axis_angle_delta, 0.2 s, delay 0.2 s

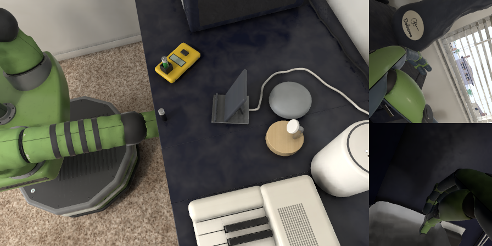R 945 -94 402, 60 5 -80, 79 -10 60, 22, tips 15 23 147, 23 59 144, 6 60 144. L 593 127 1196, 53 -85 8, -84 -51 18, 118, tips 15 27 141, 23 -110 144, 6 -110 144. Camera 619 -559 1446, -2 42 -91, 97 -20 -11

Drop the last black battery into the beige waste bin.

right position: -0.3 -0.1 0.0; rotation: 0.83 -0.11 0.55 0.9; gripper: 2.4; thumb: 0.0 -0.3 0.0; index: 0.0 0.3 0.0; middle: 0.0 0.3 0.0
left rotation: 0.47 -0.88 0.08 0.1
